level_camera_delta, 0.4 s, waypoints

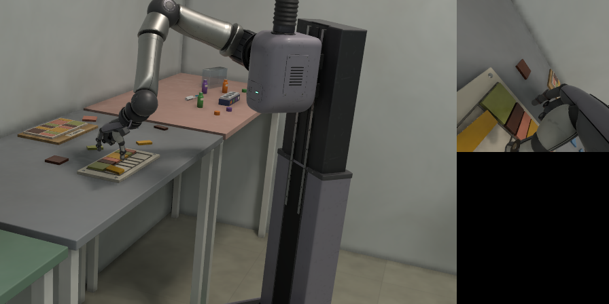R -281 555 1659, -2 98 19, -89 -10 44, 45, tips 13 0 104, 13 79 106, 5 36 62, -8 34 55. Base. Camera 605, 3 30 95, 100 -9 0

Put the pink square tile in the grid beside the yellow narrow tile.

R448499657494534502499t500500500i500500500m500500500r500500501 B500500500
